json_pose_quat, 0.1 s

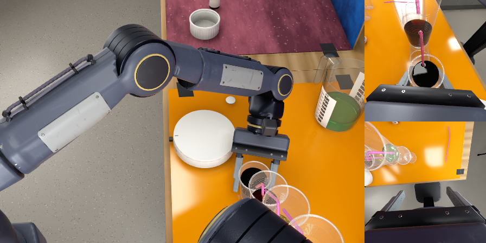R 445 7 1074, 0 0 -100, 0 -100 0, 110. L 546 321 807, -19 -69 -70, -97 26 0, 57. Camera 395 -80 1575, 1 61 -79, 100 -4 -2
{"right": {"position": [0.445, 0.007, 1.074], "rotation": [0.001, 1.000, 0.000, -0.001], "gripper": 0.110}, "left": {"position": [0.546, 0.321, 0.807], "rotation": [0.306, 0.560, -0.733, 0.234], "gripper": 0.057}}

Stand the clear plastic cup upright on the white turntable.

{"right": {"position": [0.446, 0.007, 1.074], "rotation": [0.000, 1.000, 0.000, -0.001]}, "left": {"gripper": 0.056}}
